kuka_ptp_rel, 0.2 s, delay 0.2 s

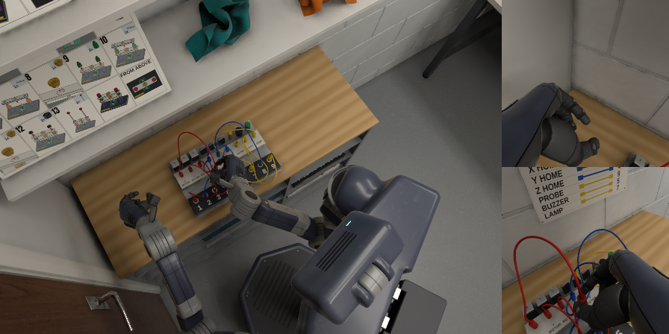R joints -74 9 53 116 -52 -88 104, 472 -198 204, 66 8 -75, 10 -99 -2, 3, tips 15 34 124, 16 58 125, 7 45 62, -10 43 56, -22 41 51. L joints 12 41 -41 93 15 -70 72, 606 0 273, 24 -63 -74, -93 -36 0, 11, tips 16 -28 124, 15 -66 126, 7 -43 74, -10 -40 66, -22 -39 60. Torso joints 638. Base. Camera 183 125 1444, 15 -29 -95, -88 -47 1

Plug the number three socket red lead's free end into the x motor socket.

R: PTP_REL {A1 0.57, A2 7.07, A3 -0.11, A4 -8.26, A5 -8.70, A6 -2.66, A7 7.75}
R: GRIP(0.0)
L: PTP_REL {A1 0.02, A2 0.08, A3 0.15, A4 0.21, A5 -0.03, A6 -0.18, A7 0.11}
L: GRIP(10.6)
